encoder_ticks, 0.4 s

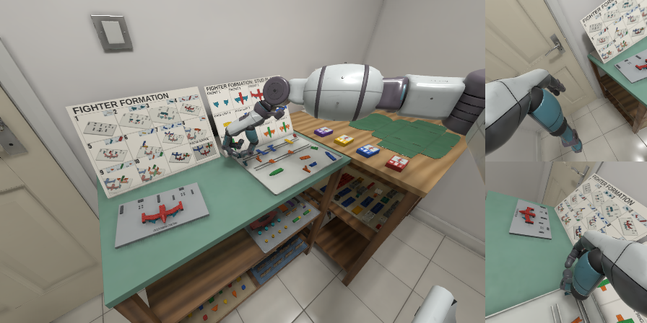R joints 144 72 -111 104 114 -51 -27, 716 -345 77, -4 6 -100, 63 78 2, 0, tips 24 45 133, 27 71 136, 9 54 93. L joints 118 86 -52 137 83 -87 51, 541 345 244, 0 0 -100, -100 0 0, 119, tips 22 14 152, 30 -130 154, 6 -130 154. Torso joints 283. Base. Head -34 36. Camera 250 -49 448, 68 -45 -58, -55 -83 0
3684,2867,784,3232,3348,1468,1740,0,24,45,133,27,71,136,9,54,93,3389,3023,1452,3612,2987,1056,2627,119,22,14,152,30,-130,154,6,-130,154,283,0,0,2048,1665,2454

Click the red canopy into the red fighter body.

3734,2931,740,3292,3058,1514,2198,0,24,45,134,27,71,136,9,54,93,3388,3023,1452,3612,2986,1057,2627,119,22,14,152,30,-130,154,6,-130,154,284,0,0,2048,1667,2455
